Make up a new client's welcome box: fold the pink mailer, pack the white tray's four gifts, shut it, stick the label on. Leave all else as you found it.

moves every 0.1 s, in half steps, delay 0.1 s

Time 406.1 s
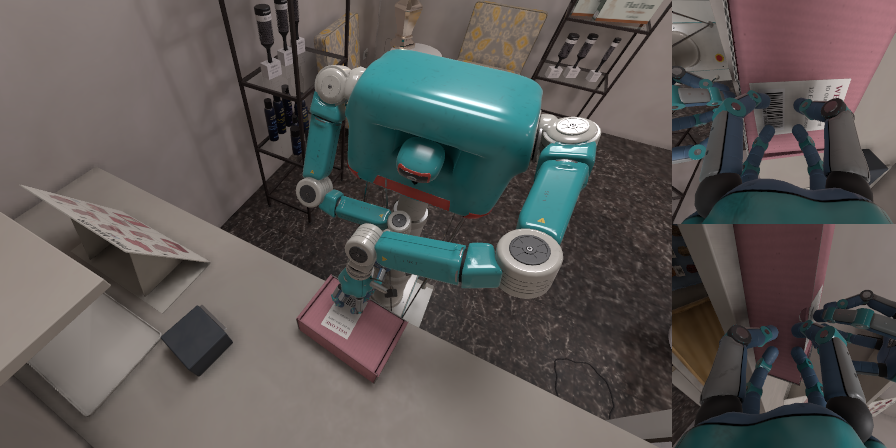C552 R522693345449536422427434517027t500482623i521500625m500522625r481500623e485675421 L512684330490598483528487405036t500524623i531500625m500475623r477500623e583612316

R461440525524476499500t500480500i517500498m500516498r480500500e438490528 L545440474496496514500i508500498
R433440506531470499500e412474517 L565450465496496518500i502500499
R419438493533466498500i506500499m500505499e395456503 L576460460494496519500i499500499
R417438488533466498500e393440495 L579462456492494520500
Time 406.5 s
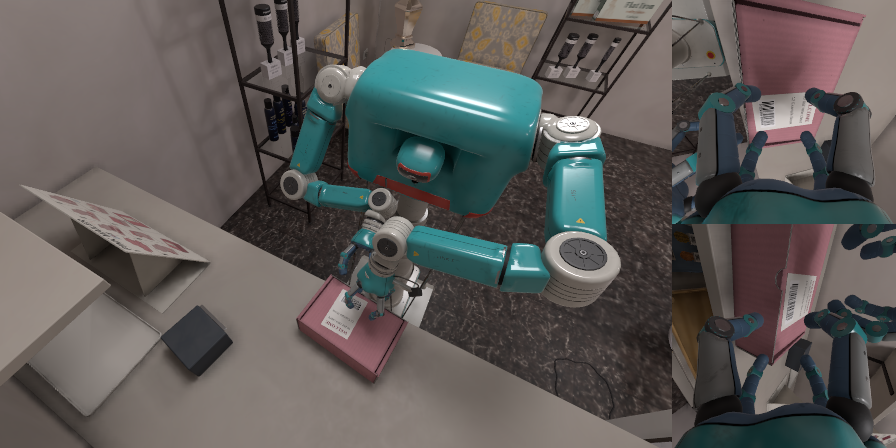C552 R512682348464551422426434491064t500461623i538500623m500539623r462500623e473672425 L523673323481596480531487406064t500539623i541500624m500461623r461500623e595604309

R416438490534466500500i501500500e393428495 L580460458492494523500
R417438492536464499500 L581460460493494522500
R418440491535466497500 L579462461493494522500
R418442491535466497500 L574462461493494522500
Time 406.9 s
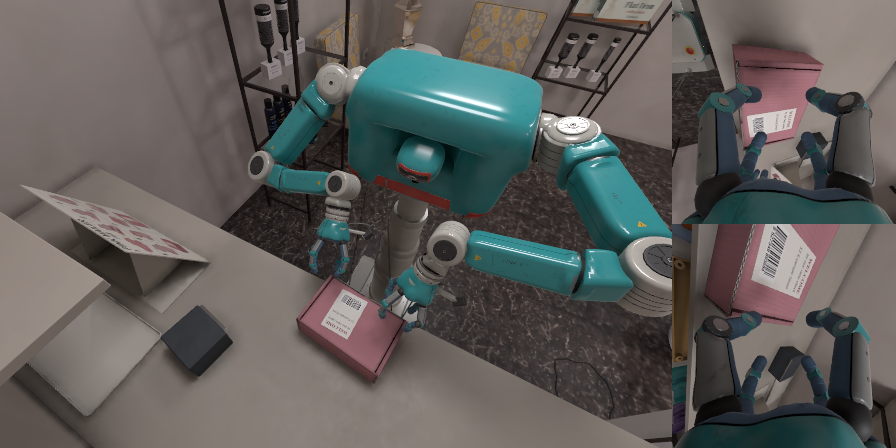C552 R494669346484570431433441456066t500460623i539500623m500540623r460500623e450657425 L540665314466590474538487408065t500539623i540500623m500460623r460500623e620599303

R428450493530470498500 L565468465493496517500
R445460495524476499500 L551472473496496514500
R467474497517486498500 L533482485497498508500
R484486499509494500500 L515492494
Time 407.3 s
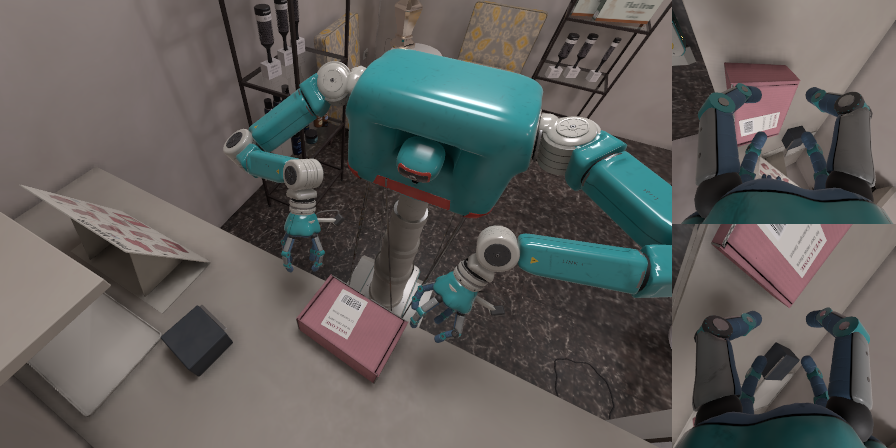C552 R480660345498583444444452432066t500460623i539500623m500540623r460500623e436641425 L552659307457584469542489410065t500539623i540500623m500460623r460500623e642596305

hold
R501500502500500500500 L500498500
hold
hold
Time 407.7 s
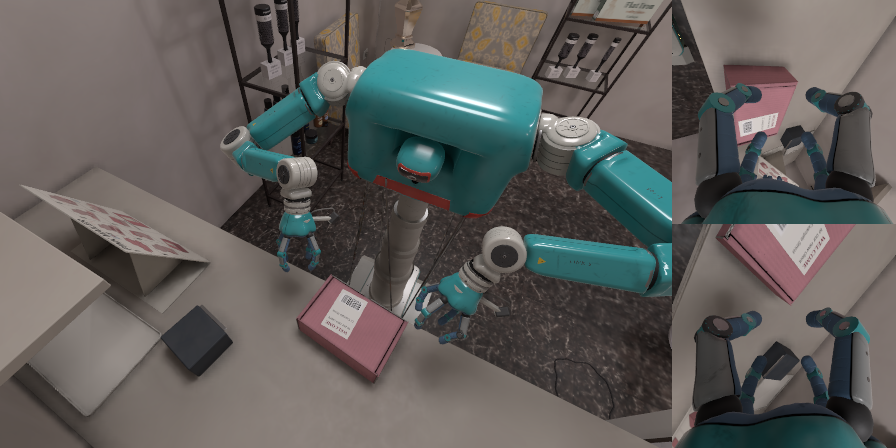C552 R479659344499584446445454431066t500460623i539500623m500540623r460500623e435638425 L553659306456584469542489410065t500539623i540500623m500460623r460500623e645596306

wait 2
R503496505 L498498501
hold
R502498504
hold
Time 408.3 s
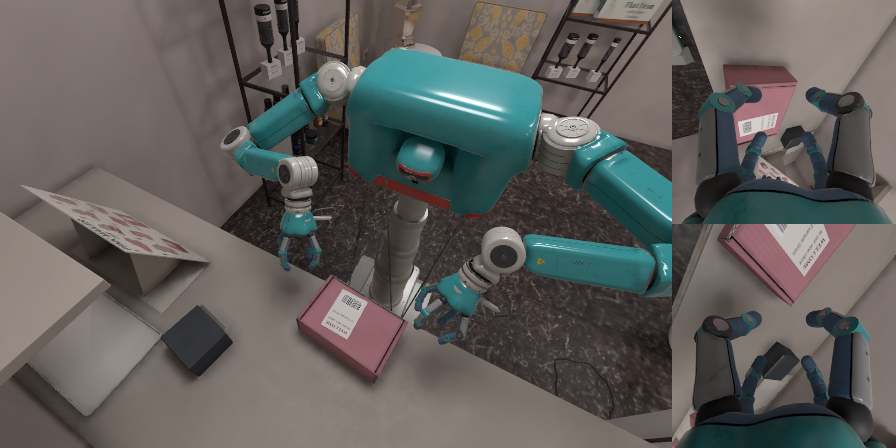C552 R480659345499584446444454431066t500460623i539500623m500540623r460500623e435638425 L553659306456584469542489410065t500539623i540500623m500460623r460500623e644596306

hold
hold
hold
hold
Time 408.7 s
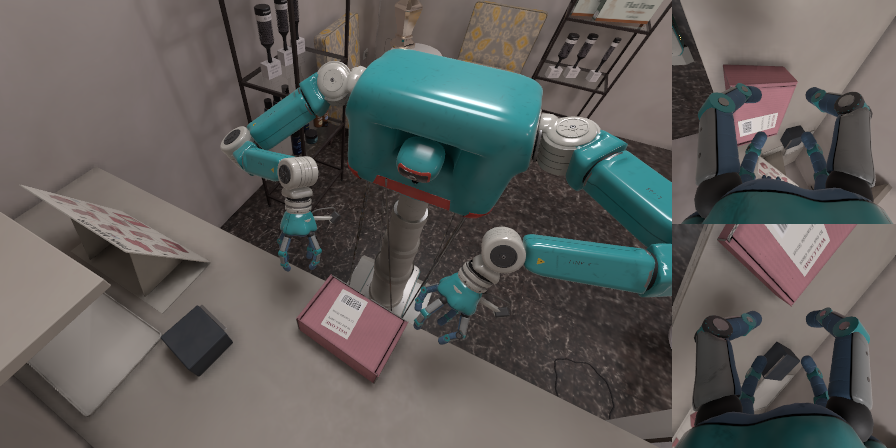C552 R480659345499584446444454431066t500460623i539500623m500540623r460500623e435638425 L553659306456584469542489410065t500539623i540500623m500460623r460500623e644596306

hold
hold
hold
hold
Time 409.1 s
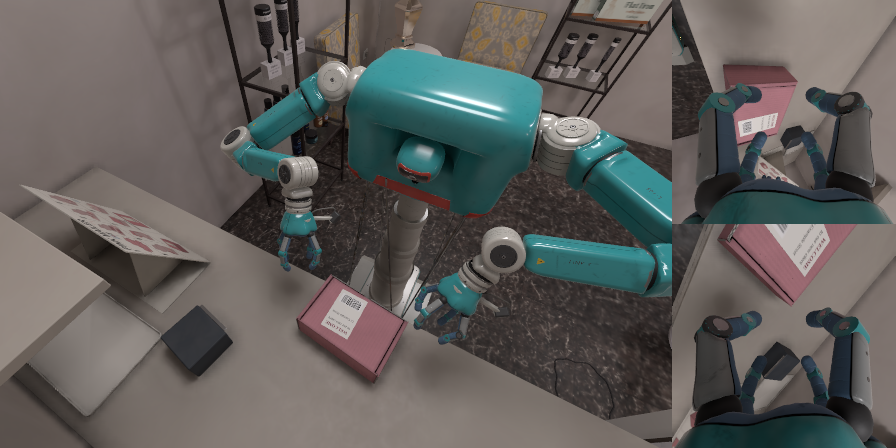C552 R480659345499584446444454431066t500460623i539500623m500540623r460500623e435638425 L553659306456584469542489410065t500539623i540500623m500460623r460500623e644596306

done
